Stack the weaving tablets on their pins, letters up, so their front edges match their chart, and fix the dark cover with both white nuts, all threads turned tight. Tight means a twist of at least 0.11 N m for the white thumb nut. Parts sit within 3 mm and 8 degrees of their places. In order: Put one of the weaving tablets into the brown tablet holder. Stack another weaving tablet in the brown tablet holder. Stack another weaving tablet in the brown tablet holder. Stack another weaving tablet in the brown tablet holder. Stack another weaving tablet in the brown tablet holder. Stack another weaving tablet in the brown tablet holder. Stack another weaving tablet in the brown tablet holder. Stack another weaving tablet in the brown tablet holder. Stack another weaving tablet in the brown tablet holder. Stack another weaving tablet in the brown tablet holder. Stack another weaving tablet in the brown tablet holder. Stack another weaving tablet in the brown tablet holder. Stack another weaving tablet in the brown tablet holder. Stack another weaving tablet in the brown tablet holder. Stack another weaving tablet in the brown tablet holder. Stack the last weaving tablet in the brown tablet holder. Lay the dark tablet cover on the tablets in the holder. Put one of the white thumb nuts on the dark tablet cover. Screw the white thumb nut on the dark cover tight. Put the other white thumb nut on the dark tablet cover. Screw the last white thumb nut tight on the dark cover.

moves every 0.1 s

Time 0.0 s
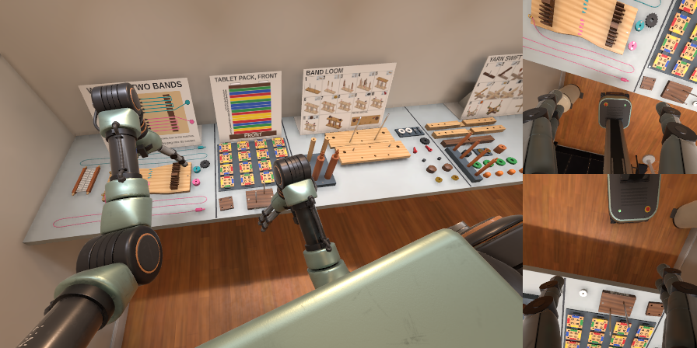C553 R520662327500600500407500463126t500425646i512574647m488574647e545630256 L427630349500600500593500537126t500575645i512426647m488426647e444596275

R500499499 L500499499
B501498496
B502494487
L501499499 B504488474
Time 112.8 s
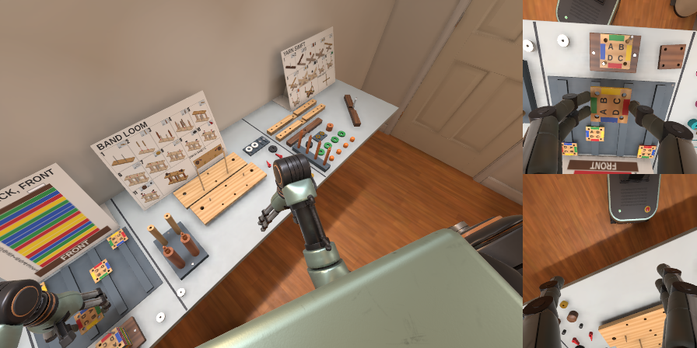C553 R520662328500600500407500463126t500425646i512574647m488574647e545630257 L395666260499600500428500430051t500534645i512467647m488466647e404612181

L532504463
L524509473
L513509484
hold
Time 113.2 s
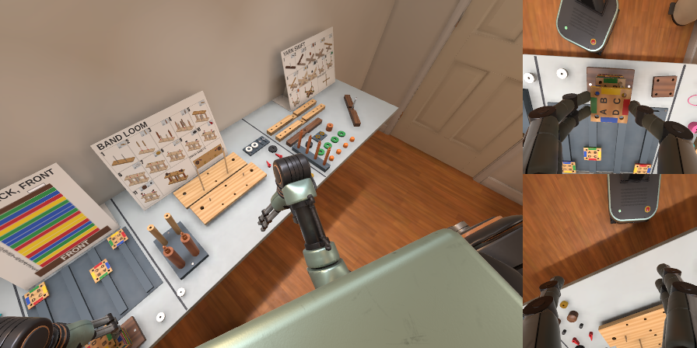C553 R520662328500600500407500463126t500425646i512574647m488574647e545630258 L404669248500600500429500430051t500534645i512467647m488467647e406607169

hold
hold
L501500499
L502501499501500500500
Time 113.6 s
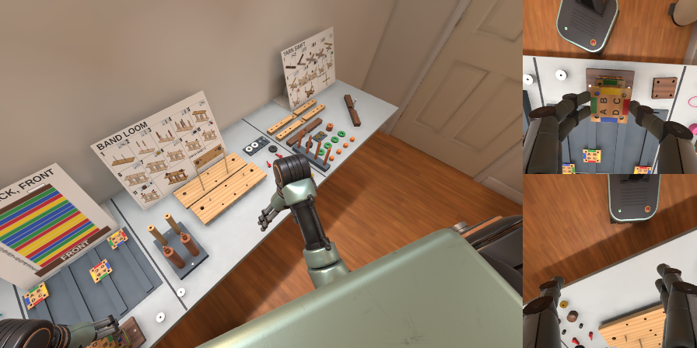C553 R520662328500600500407500463126t500425646i512574647m488574647e545630257 L404670248500600500429500430051t500534645i512467647m488467647e406607168

L502503499502500501500
L502504499
L501504499
L501504500
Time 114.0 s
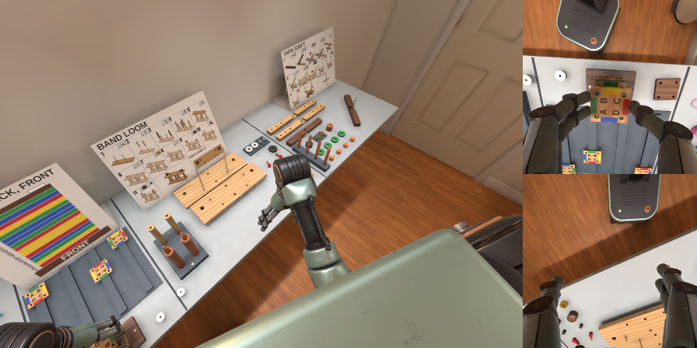C553 R520662328500600500407500463126t500425646i512574647m488574647e545630258 L405671248499600502429501430051t500534645i512467647m488467647e408607168

L501503500
L501503500
L501503499
L501503499
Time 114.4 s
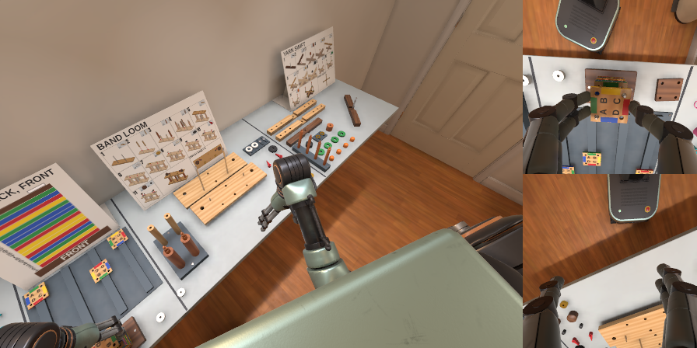C553 R520662328500600500407500463126t500425646i512574647m488574647e545630257 L405673248499600502429501430051t500534645i512467647m488467647e410609168

L501503499
L501506499
L501509499
L501510499
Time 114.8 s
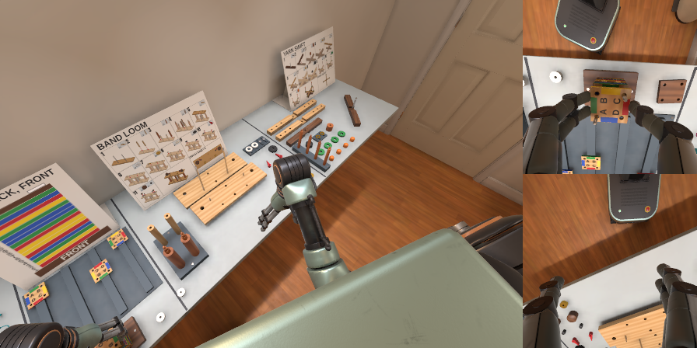C553 R520662328500600500407500463126t500425646i512574647m488574647e545630257 L405676248499600502429501430051t500534645i512467647m488467647e412610168

L501508500t500497499i500503499m500503499
L501505500t500499500i500501500m500501500
Lt500501500i500499500m500499500
L501501499t500502500i500497500m500497500
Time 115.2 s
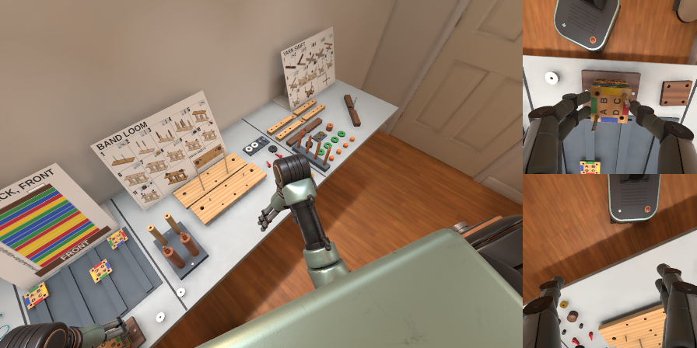C553 R520662328500600500407500463126t500425646i512574647m488574647e545630257 L405679248499600502429501430052t500535645i512466647m488466647e415612169

Lt500503500i500496500m500496500
Lt500504500i500495500m500495500
Lt500505500
Li500497500m500497500
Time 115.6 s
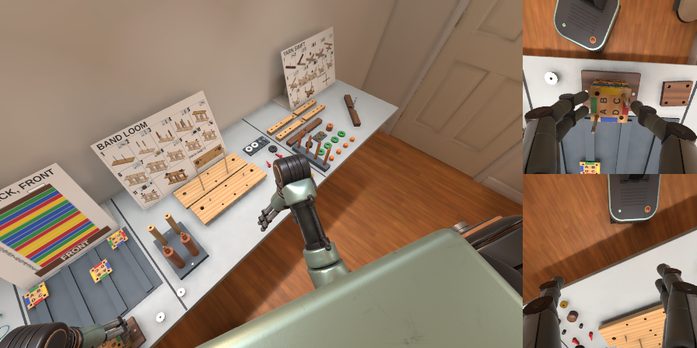C553 R520662328500600500407500463126t500425646i512574647m488574647e545630257 L405679248499600502429501430060t500539645i512462647m488462647e415612169

L497495503t500502500
L490488510
L479484521
L468487531
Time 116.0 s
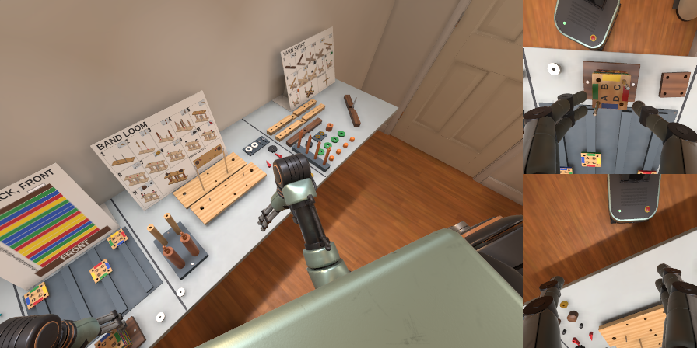C553 R520662328500600500407500463126t500425646i512574647m488574647e545630258 L400675252499600502429501430064t500541645i512460647m488460647e410612173

L460493534
L453500529
L448504522
L446507517
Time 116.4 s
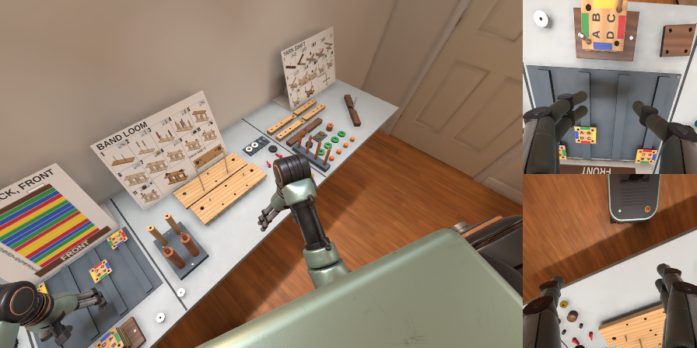C553 R520662328500600500407500463126t500425646i512574647m488574647e545630257 L382675264500600501429501430064t500541645i512460647m488460647e402613186

L445508515
L446508514
L445508515
L445508515
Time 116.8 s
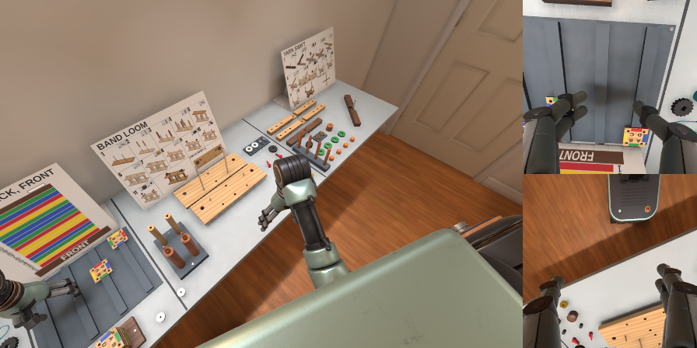C553 R520662328500600500407500463126t500425646i512574647m488574647e545630257 L359679271500600501429501430064t500541645i512460647m488460647e395612200

L446508515
L449507513
L453506512
L463505509499500501500
